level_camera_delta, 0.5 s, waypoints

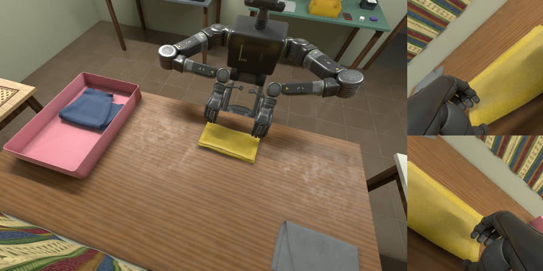R 77 812 679, -7 98 -18, -33 -19 -92, 38, tips 15 20 124, 21 73 125, 4 73 125, -13 74 122, -28 76 109. L 283 812 594, -7 98 -18, 39 19 90, 38, tips 15 -21 124, 21 -73 125, 4 -73 126, -13 -74 122, -27 -76 109. Base. Camera 870, 2 82 57, 100 -2 0

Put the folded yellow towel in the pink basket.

R492534489506500498501t500500500i500500500m500500500r500500500l500500500 L496534487506500498499t500500500i500500500m500500500l500500500
